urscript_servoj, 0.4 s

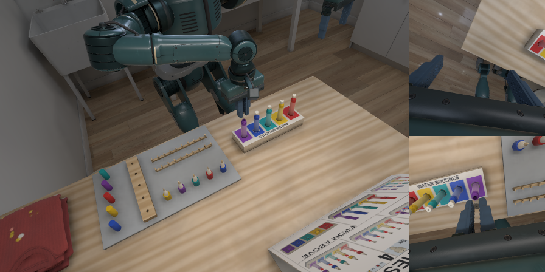R joints 108 35 -110 100 -77 78 -105, 464 -139 151, 1 0 -100, -23 -97 0, 10. L joints 103 54 -87 98 -81 102 -135, 463 278 244, 0 0 -100, 0 -100 0, 110. Torso joints 364. Base. Camera 829 -492 640, -57 32 -75, 62 77 -14
servoj([1.8844, 0.6037, -1.9165, 1.7469, -1.3492, 1.3673, -1.8361]) # right
rq_move(231) # right
servoj([1.7969, 0.9507, -1.5155, 1.7096, -1.4053, 1.7884, -2.3608]) # left
rq_move(0) # left
set_torso([0.364])
set_base([0.000, 0.000, 0.0000])

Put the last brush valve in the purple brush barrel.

servoj([1.8783, 0.5953, -1.9149, 1.7396, -1.3536, 1.3613, -1.8329]) # right
rq_move(254) # right
